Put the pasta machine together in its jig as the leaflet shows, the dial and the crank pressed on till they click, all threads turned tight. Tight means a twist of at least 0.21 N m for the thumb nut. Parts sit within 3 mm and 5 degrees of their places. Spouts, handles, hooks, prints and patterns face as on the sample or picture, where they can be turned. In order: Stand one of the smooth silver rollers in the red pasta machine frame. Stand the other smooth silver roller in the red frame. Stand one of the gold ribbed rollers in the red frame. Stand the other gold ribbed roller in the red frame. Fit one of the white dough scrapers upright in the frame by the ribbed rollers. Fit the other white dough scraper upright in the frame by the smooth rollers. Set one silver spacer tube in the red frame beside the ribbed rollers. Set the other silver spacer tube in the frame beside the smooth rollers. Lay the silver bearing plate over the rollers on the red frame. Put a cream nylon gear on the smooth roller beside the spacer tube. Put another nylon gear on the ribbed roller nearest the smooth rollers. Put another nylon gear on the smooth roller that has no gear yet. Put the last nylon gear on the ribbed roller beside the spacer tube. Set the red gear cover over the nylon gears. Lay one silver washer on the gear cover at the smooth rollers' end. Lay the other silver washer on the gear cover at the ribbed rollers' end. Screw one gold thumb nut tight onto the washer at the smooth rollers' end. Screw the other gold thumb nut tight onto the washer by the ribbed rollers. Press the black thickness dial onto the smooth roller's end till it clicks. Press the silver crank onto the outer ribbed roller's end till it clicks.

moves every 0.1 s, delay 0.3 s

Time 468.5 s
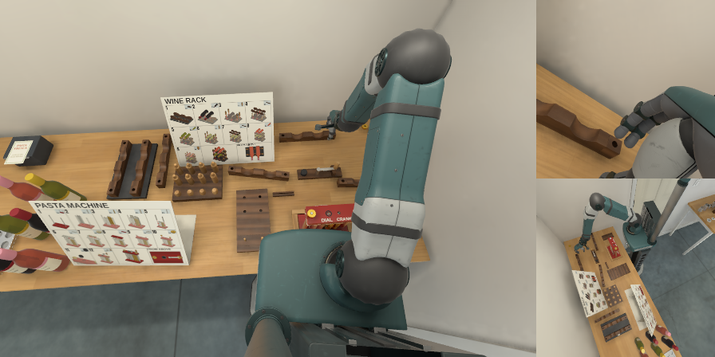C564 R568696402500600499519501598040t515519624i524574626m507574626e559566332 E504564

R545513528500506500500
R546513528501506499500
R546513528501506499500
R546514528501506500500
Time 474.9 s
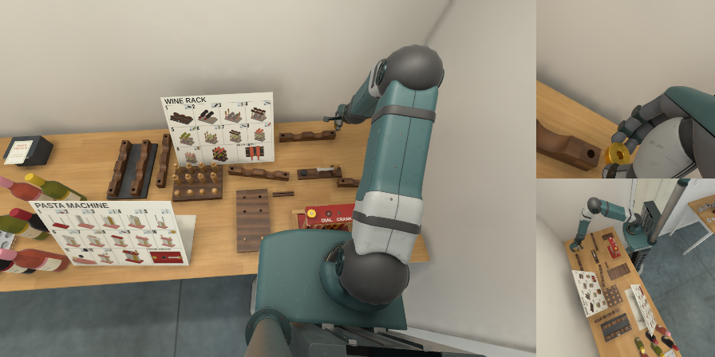C564 R569698408500600500518500598020t515528624i524564625m507563625e559570334 E504564

R449485471499491501500
R450485470499490500500
R450486469499489500500
R450486468499489500500
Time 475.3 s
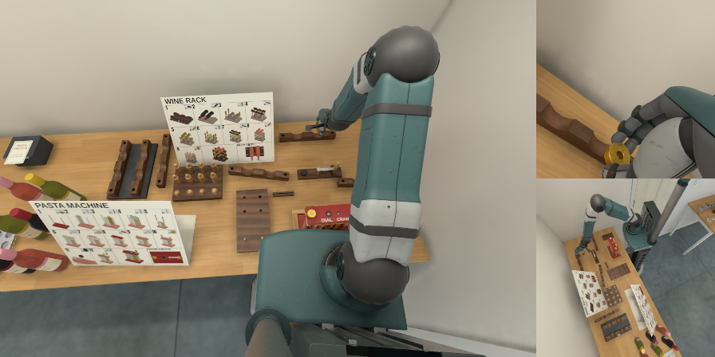C564 R549691397500600500505500600020t515528624i524564625m507563625e549560329 E504564

R450486468500489500500
R451486467500488501500
R451486466500488500500
R452486466499487500500
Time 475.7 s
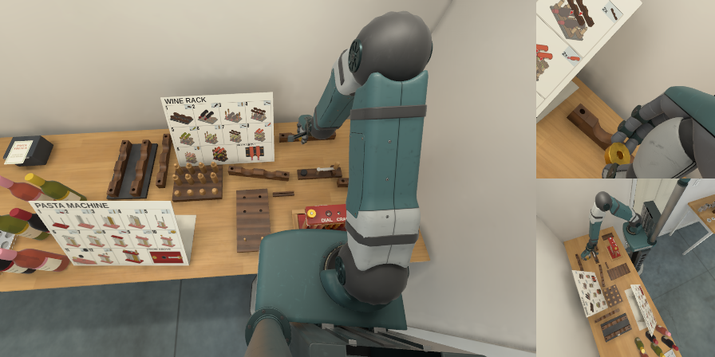C564 R529685384500600500489500599020t515528624i524564625m507563625e539552322 E504564

R452486465499487500500
R452486464499487501500
R451486464500486501500
R451486464500486501500
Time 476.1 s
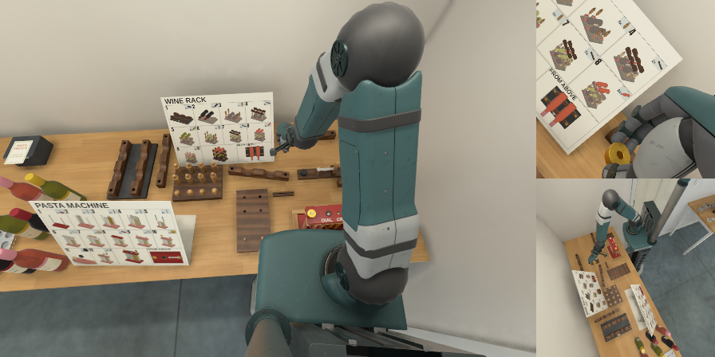C564 R511680370501600500471500596020t515528624i524564625m507563625e531545313 E504564

R451486464499485500500
R453487465499485500500
R455487466499486500500
R463490472499489501500
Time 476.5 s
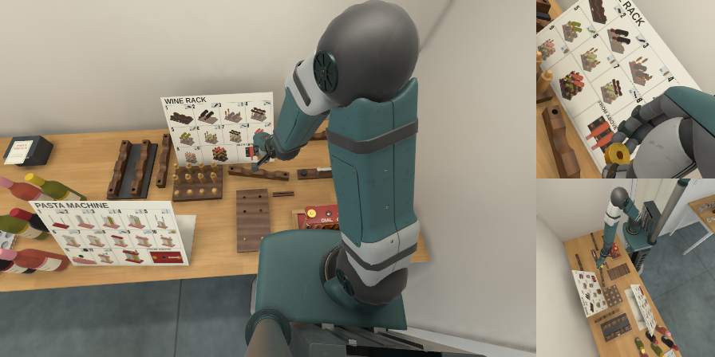C564 R492674356500600500453500588020t515528624i524564625m507563625e524540302 E504564

R472492480500492501500
R484496489
hold
hold
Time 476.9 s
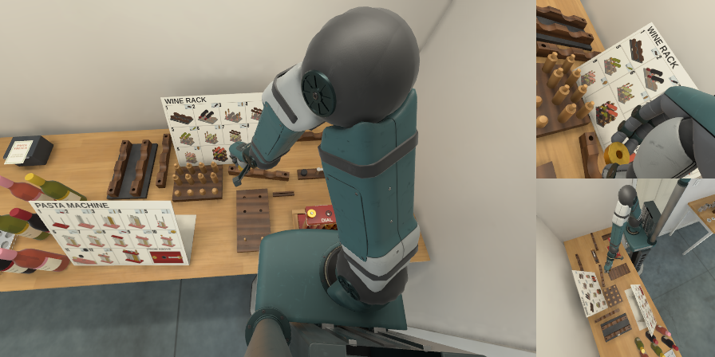C564 R478670345500600500439500579020t515529624i524564625m507563625e520537295 E504564

R499500499500500500500
hold
hold
hold
R499500500
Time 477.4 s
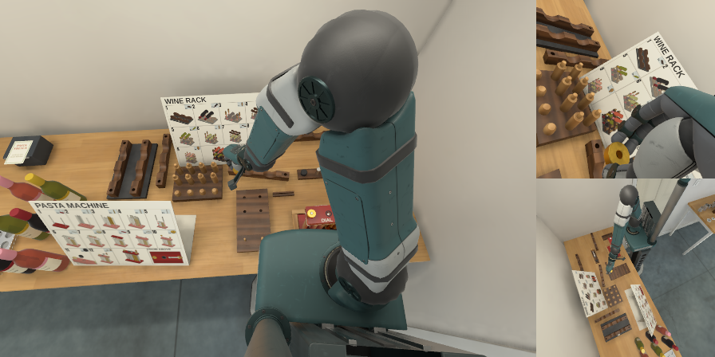C564 R476669343500600500438500579020t515529624i524564625m507563625e520537294 E504564

hold
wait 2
B498500499
B490500495
B478500489
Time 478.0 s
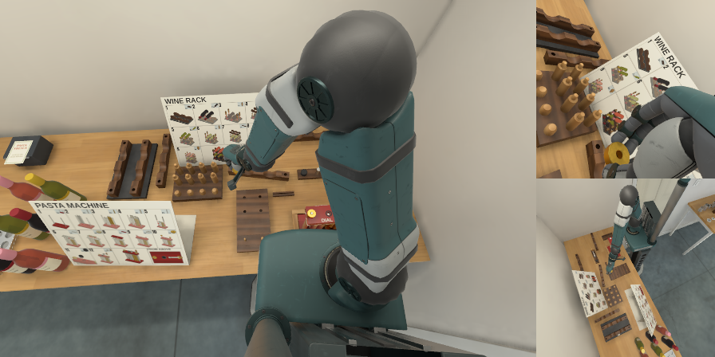C564 R475670343500600500438500579020t515529624i524564625m507563625e519537294 E504564

B466501483
B456501478
R501499499 B447501474
B440502471
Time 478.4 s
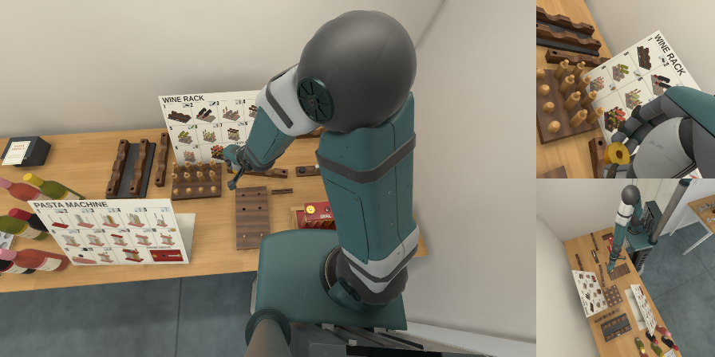C564 R475670343500600500438500579020t515529624i524564625m507563625e519537293 E504564

B435502466
B432502465
B430502465
B431502465
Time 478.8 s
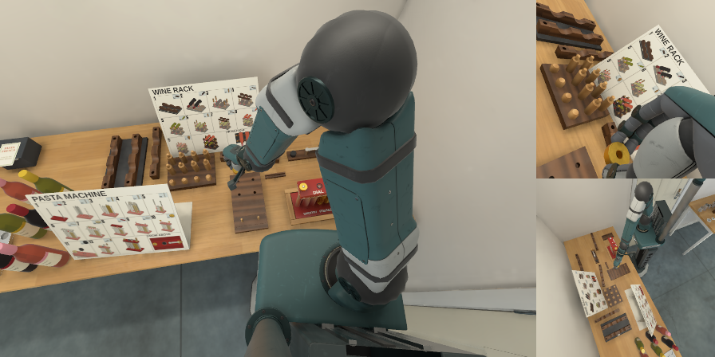C564 R476669343500600500438500579020t515529624i524564625m507563624e519537294 E504564

B433502467
B439502469
B446502472
B455501477
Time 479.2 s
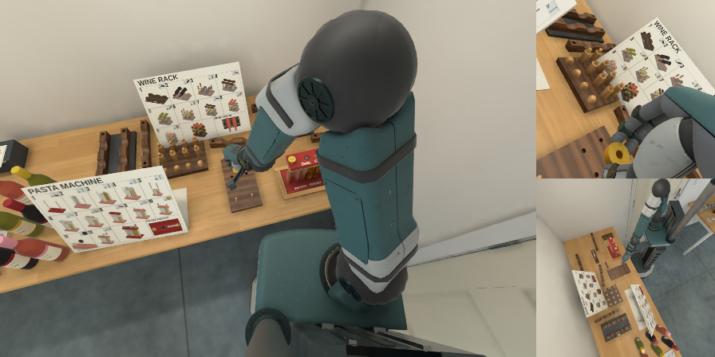C564 R476669343500600500438500579020t515529624i524564625m507563624e519537294 E504564

B464501484
B475500488
B487500494
B498500494
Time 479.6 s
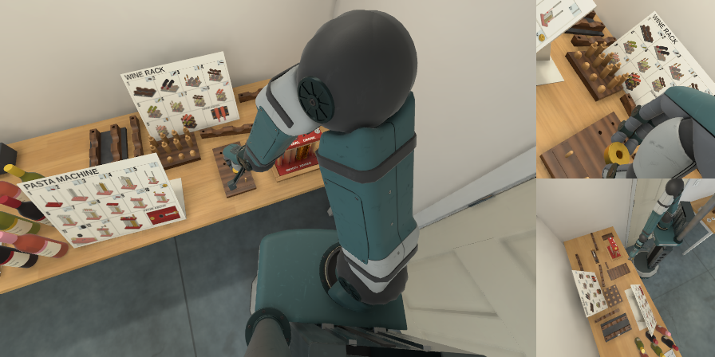C564 R476669343500600500438500579020t515529624i524564625m507563624e519537294 E504564

B508500484
B517500469
B524499453
B530499441
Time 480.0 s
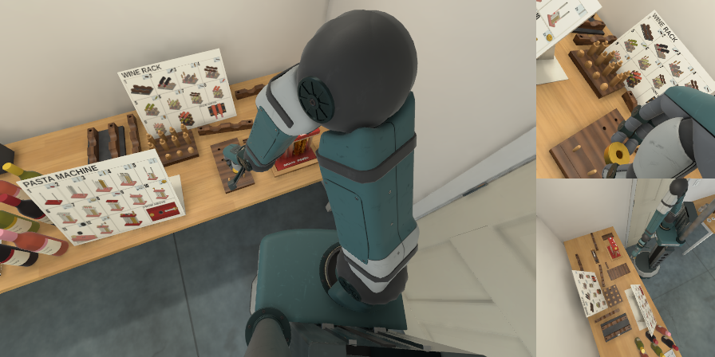C564 R476669344500600500438500579020t515529624i524564625m507563624e520537294 E504564

R501500501t502513497m499496499 B535498431
B539498426
R501500501 B541497422
B541497422
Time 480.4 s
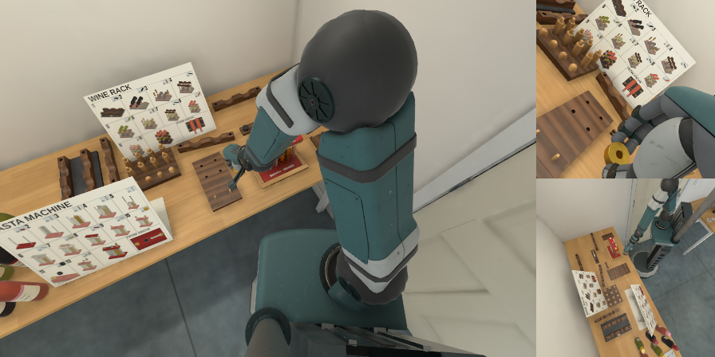C564 R476669343500600500438500579020t515529624i524564625m506563625e520537294 E504564

B539497425
B536498433
B531498443
B524499455
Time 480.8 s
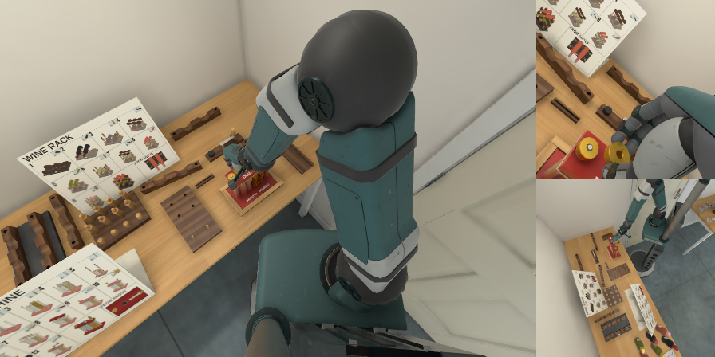C564 R476670343500600500438500579019t515529624i524564625m506563625e520537294 E504564

R500499499 B516499469
R500499498 B508499485
R499499497
hold
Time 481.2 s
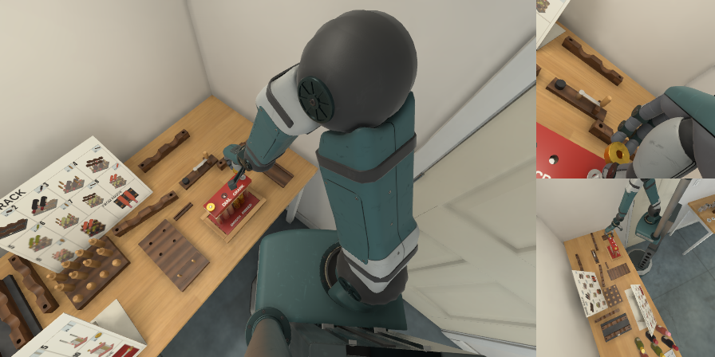C564 R476670343500600500438500579019t515529624i524564625m506563625e519537293 E504564

hold
hold
R501496500
R501493499
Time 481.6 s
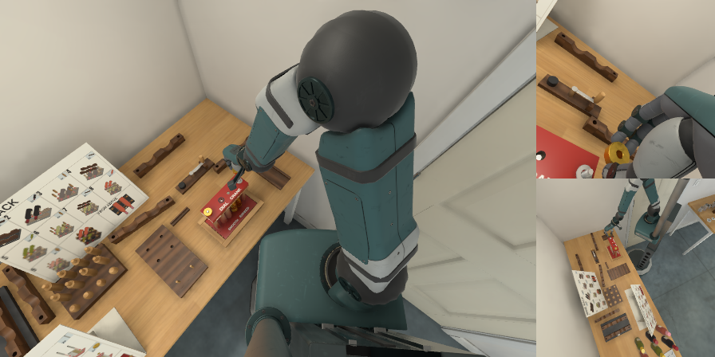C564 R475669343500600500438500579019t515529624i524564625m506563625e520537294 E504564

R503497499
R504504499
hold
hold
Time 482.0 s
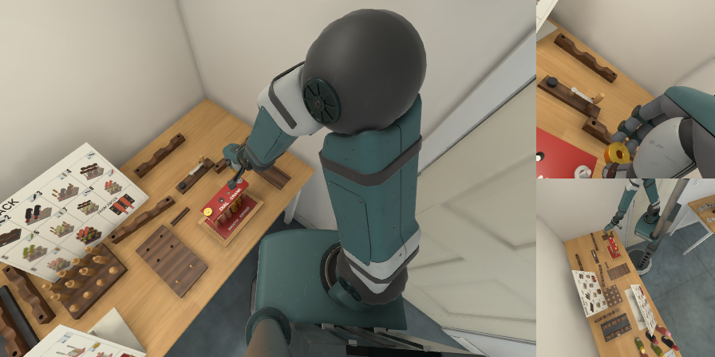C564 R476668343500600500438500579019t515529624i524564625m506563625e520536293 E504564

hold
hold
hold
hold
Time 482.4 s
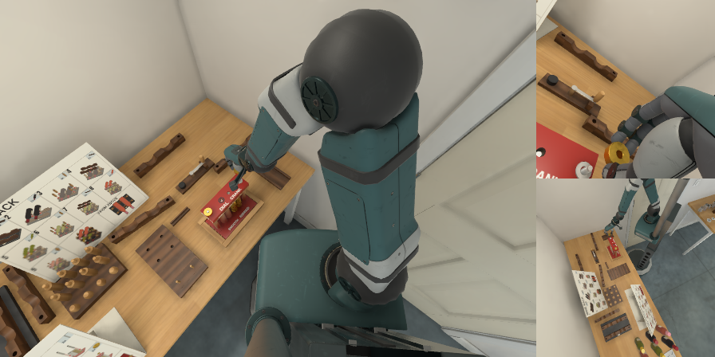C564 R477669343500600500438500579019t515529624i524564625m506563625e520537293 E504564

R501500500
hold
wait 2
R500507498
R500514495500499500500
